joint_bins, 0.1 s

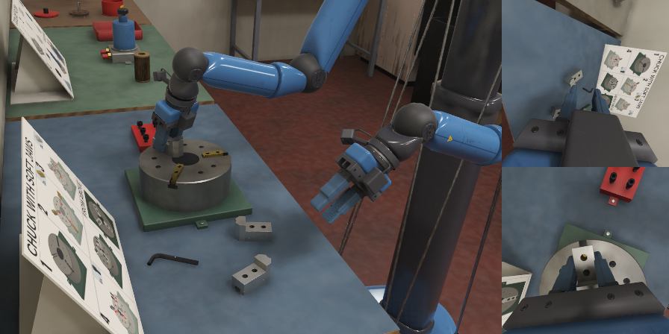R joints 10 20 87 -19 -99 -115, 563 -370 117, 6 -34 -94, -98 -19 0, 34. L joints -15 -8 120 0 -61 84, 528 97 169, 74 -20 -65, 59 -27 76, 30. Torso joints 783. Base. Camera 1165 585 685, -59 -64 -49, -76 65 6

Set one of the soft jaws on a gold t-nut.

128 128 128 128 128 128 170 128 128 128 128 128 128 81 128 128 128 128
